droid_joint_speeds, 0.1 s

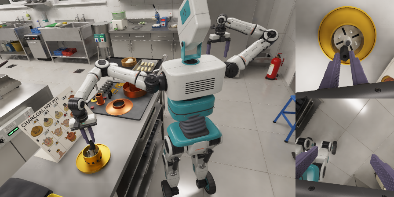R joints -17 115 55 118 -50 107 -131, 300 -310 329, 0 0 -100, 0 -100 0, 128. L joints 117 54 76 101 76 80 27, -64 641 124, 0 0 -100, -5 100 0, 22. Torso joints 377. Base. Camera -816 411 859, 81 -13 -57, -21 -97 -8

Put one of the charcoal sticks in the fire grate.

[0.00, 0.00, 0.00, 0.00, 0.00, 0.00, 0.00, 0.00, -0.01, 0.02, 0.08, 0.01, 0.02, -0.08, 0.00, 1.00, 0.000, 0.000, 0.000, 0.00]
